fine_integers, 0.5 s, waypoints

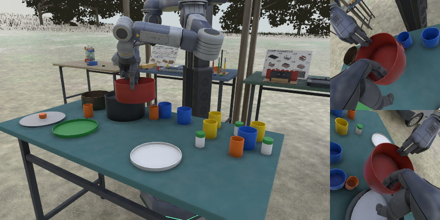R 298 45 220, -7 -14 -99, 44 89 -15, 40, tips 15 22 124, 24 76 126, 7 77 126, -10 41 67, -22 39 60. L 398 250 219, 7 14 -99, 44 88 16, 39, tips 15 -22 124, 24 -77 126, 6 -76 126, -10 -40 66, -21 -39 60. Base. Camera 724 1114 426, -46 -83 -32, -88 48 0
29834,4549,21981,-7057,-30122,2319,4002,1507,2156,12406,2392,7622,12582,661,7695,12609,-986,4072,6685,-2152,3910,5984,39770,24956,21886,7073,30136,2405,3949,1520,-2197,12391,2385,-7667,12551,642,-7624,12566,-968,-4031,6603,-2143,-3890,6000,0,0,0

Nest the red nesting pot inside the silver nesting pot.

29904,-8700,21883,-6112,-30368,2651,2344,1520,2216,12489,2214,5615,12122,540,5511,11939,-988,4071,6744,-2109,3988,5949,39264,13470,21918,6061,30372,2737,2320,1525,-2211,12390,2252,-5497,12086,586,-5704,12001,-971,-4034,6586,-2075,-3888,5947,0,-1,4
